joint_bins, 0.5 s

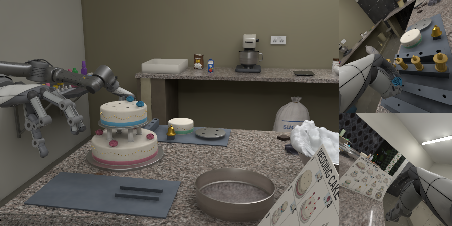R joints 77 97 -69 101 -141 55 -106, 687 -562 322, 49 -29 -82, 71 -41 57, 89, tips 10 -2 134, 26 103 135, 7 104 135, -11 44 71. L joints 47 68 -52 91 46 -64 65, 727 492 75, 0 0 -100, -91 -42 0, 22, tips 15 -31 134, 27 -68 136, 7 -70 135, -11 -45 61. Torso joints 728. Base. Camera 874 -1222 547, 3 96 -26, 100 -4 -1

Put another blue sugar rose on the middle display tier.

128 128 128 128 128 128 128 218 128 128 128 128 128 128 128 128 128 128 128 128 157 133 135 159 148 93 124 19 128 128 128 128 128 128 128 128 128 128 128 128 128 128 128 128
